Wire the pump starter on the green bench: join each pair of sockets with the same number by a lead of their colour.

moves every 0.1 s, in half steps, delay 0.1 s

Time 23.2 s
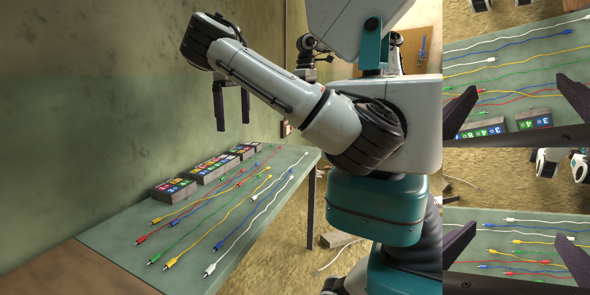C514 R582530493500600500438500422128e657470494 L508529445500600500438500422128e495475372

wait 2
L497502503502502501500
L491506510505504503500
L483510516507506506500
L477512523510510509500
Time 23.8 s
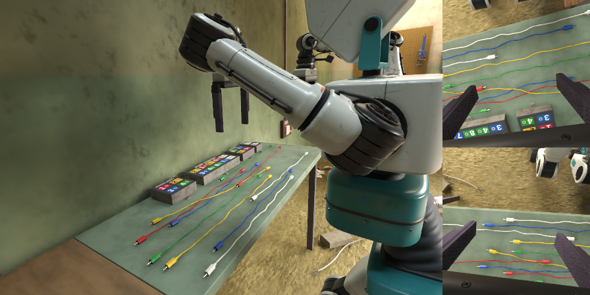C514 R582530493500600500438500422128e657470494 L506530447497600503436501423128e494475372

L473516530513514512500
L467516537517518513500
L461516543519520515500
L458516549520524520500
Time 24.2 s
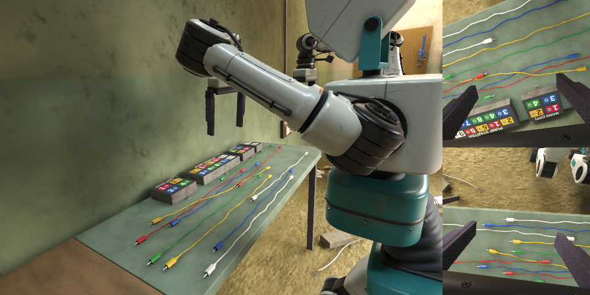C514 R582530493500600500438500422128e657470494 L499534455488598516426502433128e492478371

L457514553522528525500
L456510556524534527500
L457506561525538531500
L460500566526542536500
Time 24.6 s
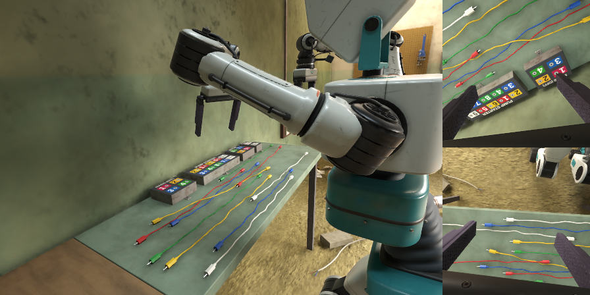C514 R582530493500600500438500422128e657470494 L489536467475590537411495454128e489482369

L467494568527546538500
L477486568528552543500
L490480568526556549500
L507474566527560553500
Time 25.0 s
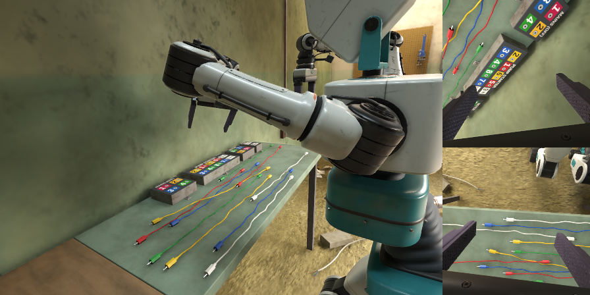C514 R582530493500600500438500422128e657470494 L484533482469570564406469488128e485488366

L524468558528562557500
L534456551529562562500
L538434543531560568500e485526479
L540414536534556575500e487522480
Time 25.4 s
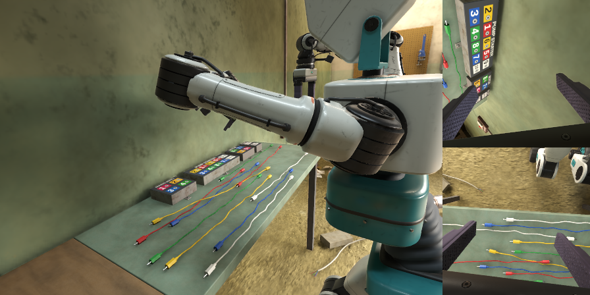C514 R582530493500600500438500422128e657470494 L490523494479540589434427517128e482493362

L546408523534554582500e489516478
L556412509533552585500e490514475
L568428493532550589500
L576446481531550593500
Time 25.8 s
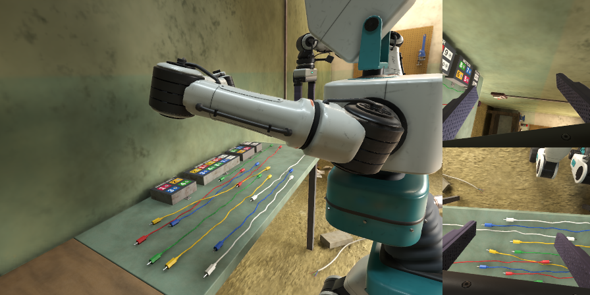C514 R582531493500600500438500422128e657470494 L503505497502510599501401510128e480496357

L583468469530550597500
L586492459529548599500
L582516450527546598500
L571540443525546598500
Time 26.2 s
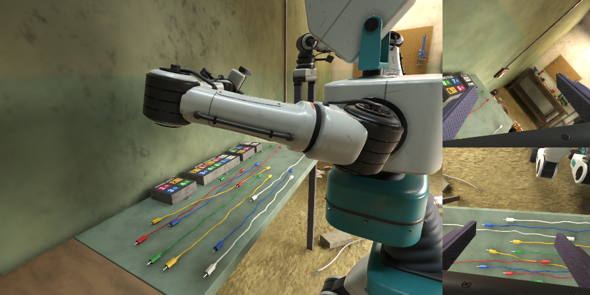C514 R582530493500600500438500422128e657470494 L521502488535504594568430478128e479498352

L558562439521546599500e495514480
L542578437519544598500
L524594434516544595500
L506604433512544592500e497510481
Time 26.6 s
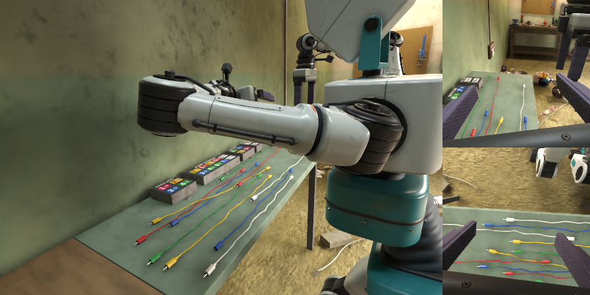C514 R582530493500600500438500422128e657470494 L531522472555531578581506441128e478500346

L484608436509542591500e497512481
L463608436505540588500e499508481
L446604438500540585500e499506481
L432598438497536580500e500508485
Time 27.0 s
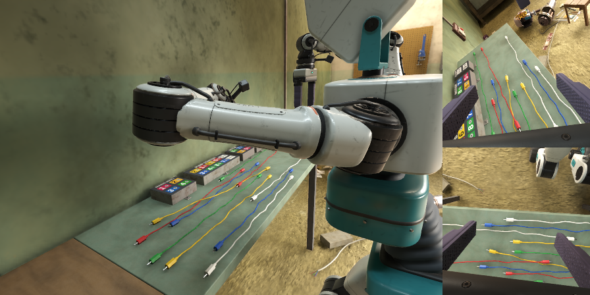C514 R582531493500600500438500422128e657470494 L524543459547560565545547424128e477503342

L421588441494534575500e500504484
L410574443489532572500e500504485
L405562443486528567500e500506485
L404550447485526562500e500504485
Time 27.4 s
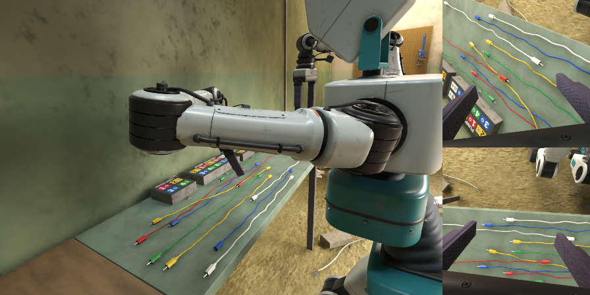C514 R582530493500600500438500422128e657470494 L505560446521583551496553415128e477505337

L406538450485522556500e501502488
L409526453484518552500e501502490
L415516454483516547500e500506492
L424510459483514541500e500502492
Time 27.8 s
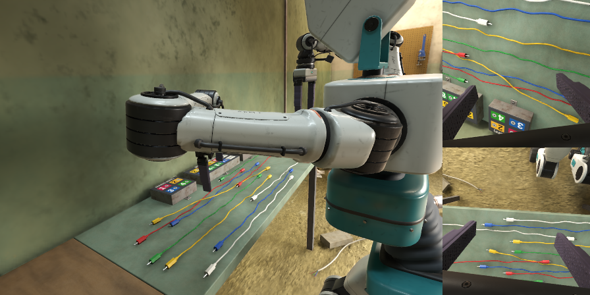C514 R582530493500600500438500422128e657470494 L484566435493592539464534413128e478506334

L433506463484510535500e500504492
L440500467486508529500
L450500472487506524500
L461498477490504520500
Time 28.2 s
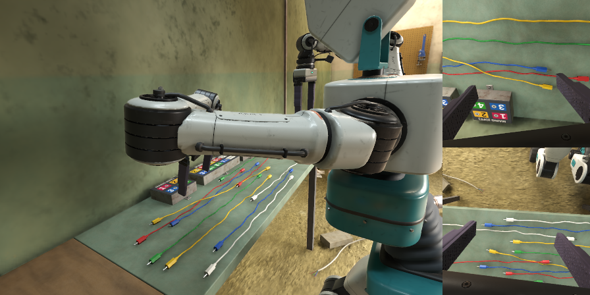C514 R582530493500600500438500422128e657470494 L471567427474592530452514413128e478506333

L472496482492504514500e500504494
L480496488495502509500
L489498495498500506500
hold
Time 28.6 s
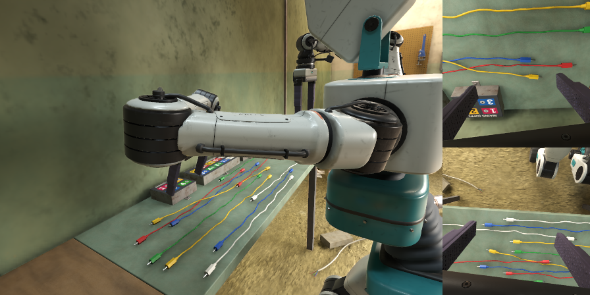C514 R582530493500600500438500422128e657470494 L466566424467591527449507414128e478507332

hold
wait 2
R503500505499502502500
R505500512501506502500
R509502519501510504500e517508498
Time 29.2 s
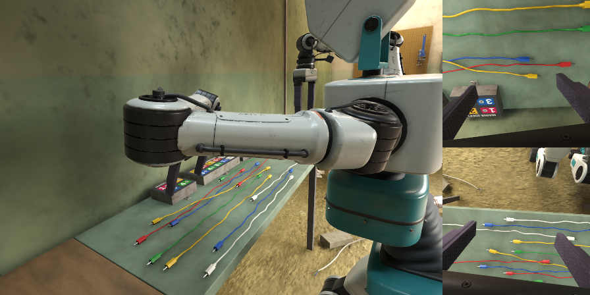C514 R582530494499600500437499422128e658471494 L466566424467590526449507414128e478507332

R512504526500512506500e524512496
R514504531500516508500e528518497
R517506536500518508500e533524499
R521510539501520511500e535530499 L500500500
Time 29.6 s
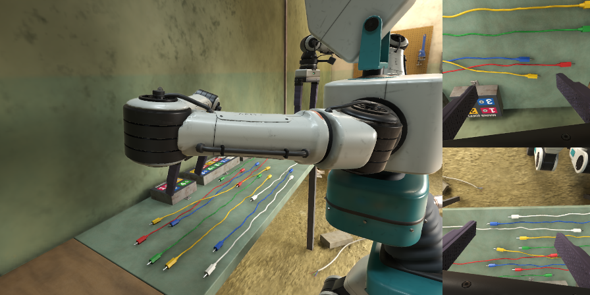C514 R585531500494600500429496430128e664475494 L466566424467590527449507414128e478507332

R520514541499522510500e537536500
R520518541497522512500e537542502
R520524543496522514500e537548502
R516532540496522514500e534556505
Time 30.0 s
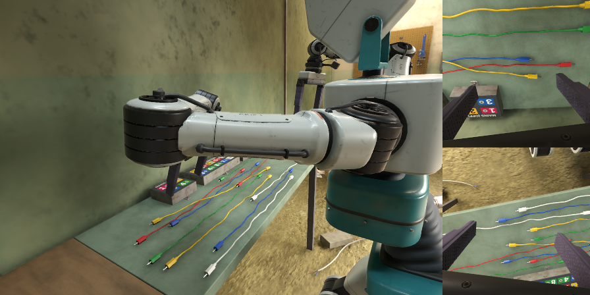C514 R589535509485599500419487443128e673485494 L466566424467590527449507414128e478507332

R511538536494520513500e527558507
R504542530493520511500e520562512
R495548526493518511500
R484552521493514511500e504566518
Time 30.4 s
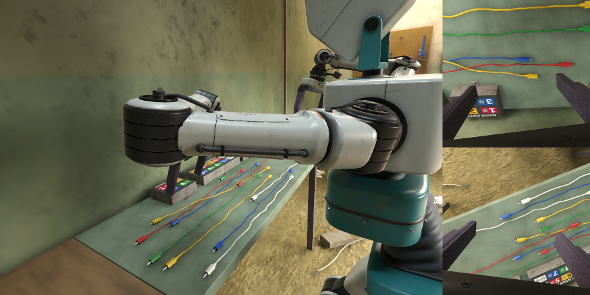C514 R591544517475597498413476457128e678500497 L466566424467590527449507414128e478507332

R472552513493510511500e494566521
R459552506493506511500e487568525
R449552499495502509500e473562530
R440548492497500505500e464560532
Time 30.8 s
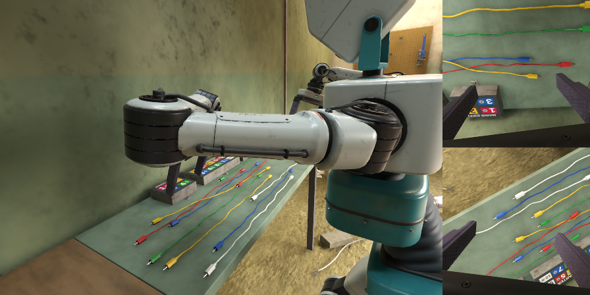C514 R583555519466594494413466464128e674514502 L466566424467590527449507414128e478507332

R433544486499496504500e453554535
R426538482501494504500e447536533
R423530477505492503500e440520531
R424522475508490500500e436516530
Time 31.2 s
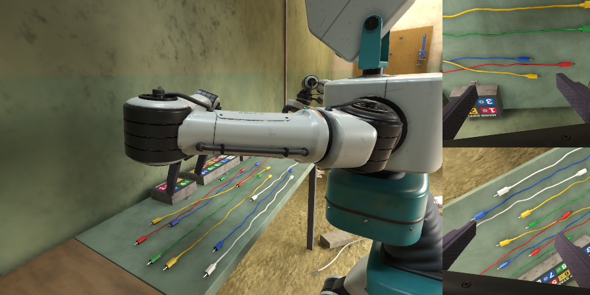C514 R568565516464593492415464462128e662524510 L466567424467590526449506414128e478507332

R426518474510488501500e433506527
R430514475513486499500e436496524
R434508476517486498500e438488521
R439504479519488499500e440482517
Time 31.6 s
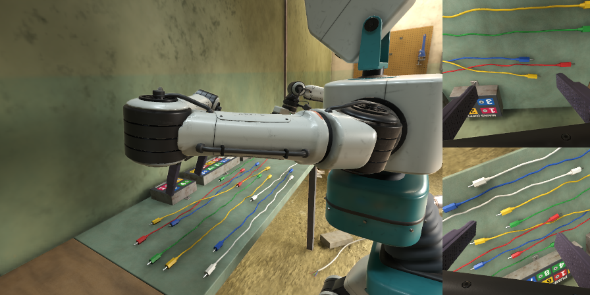C514 R552569510465594497419468450128e646523515 L466566424467590526450506414128e478507332

R446502484519490499500e441472513
R454500488519490497500e447470511
R459496491521490497500e451468505 Le500500500
R464496495519492499500e456470503
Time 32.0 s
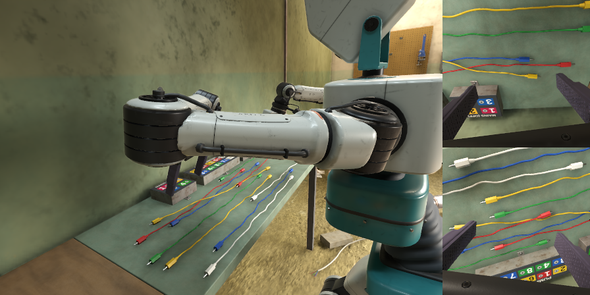C514 R540569506467594509423478440128e633517517 L466566424467590526450506414128e478507332

R471494499519492499500e463470500
R477494500517494498500e473466499
R481494501515494500500e476468496
R484492504513496499500e480476497
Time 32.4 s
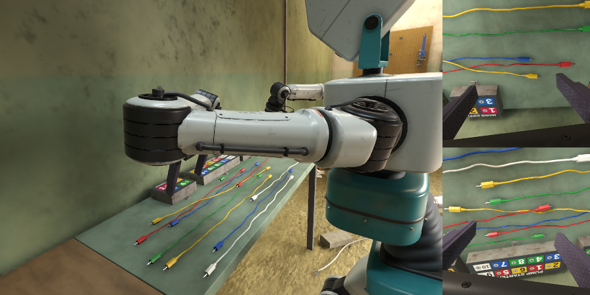C514 R534568506467592520427488433128e627510517 L466567424467590526449506414128e478507332

R489492503511498499500e484482498
R493496502506498500500
hold
R499500502502500501500
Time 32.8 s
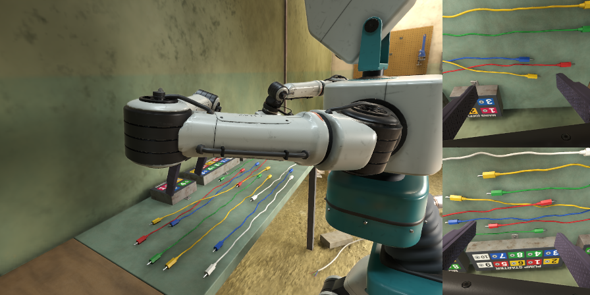C514 R532566506467591526428493431128e624507516 L466567424467590526450507414128e478507332

R500500500
hold
hold
hold
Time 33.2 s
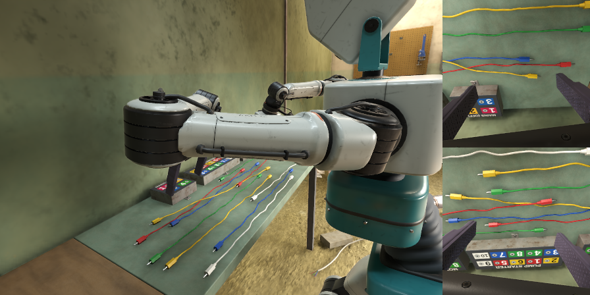C514 R532566506467590526428494431128e624507516 L466566424467590527449507414128e478507332

B500500495
B500500487
B500500479
L501500502 B500500471
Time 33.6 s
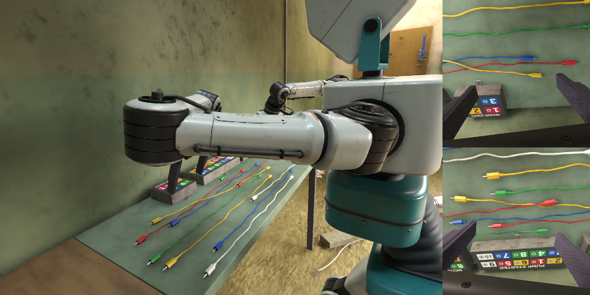C514 R536566509468591528425494434128e629507515 L468566429468590528446507416128e476507336

R502500501 B500500462
B500500455
B500500449
R502500501 B500500443
